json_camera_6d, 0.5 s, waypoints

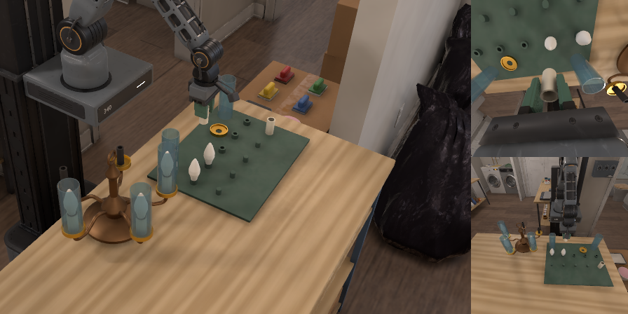R -91 -137 1782, -8 76 65, -44 56 -70, 26. Base. Camera 1259, 9 -76 -64
{"arm": {"position": [-0.091, -0.137, 1.782], "rotation": [0.894, 0.341, -0.292, -0.442, 0.557, -0.704], "gripper": 0.026}, "base": [0.000, 0.000, 0.000]}

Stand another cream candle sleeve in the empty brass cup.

{"arm": {"position": [-0.257, -0.119, 1.680], "rotation": [0.598, 0.552, -0.581, -0.797, 0.336, -0.501], "gripper": 0.022}, "base": [0.000, 0.000, 0.000]}
